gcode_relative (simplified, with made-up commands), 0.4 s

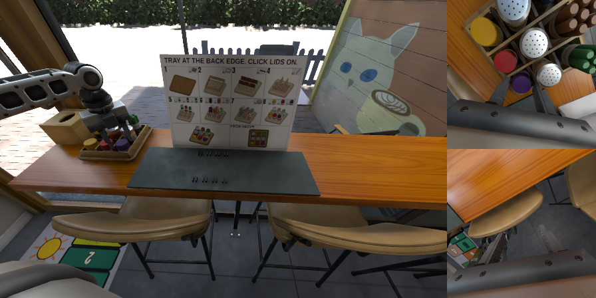R 421 -416 184, 0 0 -100, 0 -100 0, 70. L 416 477 62, 0 0 -100, 87 -50 0, 48. Base. Head 17 43. Camera 119 24 413, 70 22 -68, 29 -96 0

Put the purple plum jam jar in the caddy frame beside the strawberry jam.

T2 G91 G1 X-1.0 Y-4.5 Z56.6 A0.6 B-0.3 C0.0 S48.0
